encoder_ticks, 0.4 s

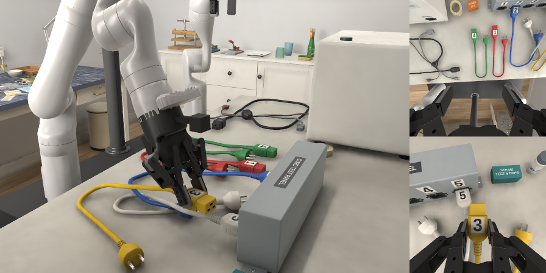R joints 35 25 67 120 -63 34 -116, 540 -437 98, 50 -8 -87, -15 -99 0, 33. L joints 49 28 2 36 -1 116 132, 375 -29 376, 0 0 -100, 0 -100 0, 85. Camera 868 -933 414, -48 80 -34, 86 52 1
2451,2332,2813,3411,1331,2438,733,33,2609,2363,2069,2463,2037,3368,3548,85

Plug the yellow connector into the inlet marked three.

2613,2326,2814,3419,1358,2404,660,1,2609,2361,2069,2465,2037,3366,3548,85
